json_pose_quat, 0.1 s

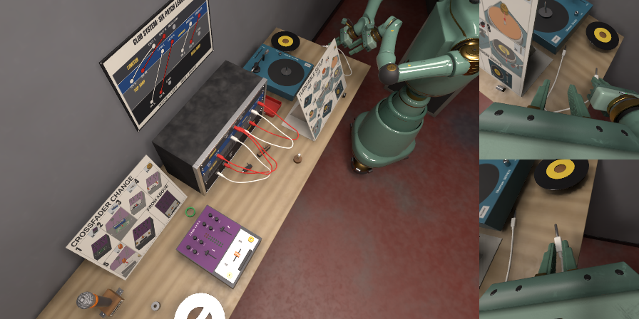R 559 -124 58, 68 3 -73, 3 -100 -1, 13. L 477 13 165, 67 3 -74, 3 -100 -1, 36. Base. Camera 868 1330 1298, 7 -45 -89, -99 -15 0
{"right": {"position": [0.559, -0.124, 0.058], "rotation": [0.009, -0.930, -0.013, -0.368], "gripper": 0.013}, "left": {"position": [0.477, 0.013, 0.165], "rotation": [0.010, -0.933, -0.013, -0.359], "gripper": 0.036}, "base": [0.000, 0.000, 0.000]}

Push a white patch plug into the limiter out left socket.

{"right": {"position": [0.525, -0.158, 0.060], "rotation": [0.010, -0.931, -0.018, -0.365], "gripper": 0.000}, "left": {"position": [0.497, -0.009, 0.120], "rotation": [0.007, -0.932, -0.013, -0.363]}}
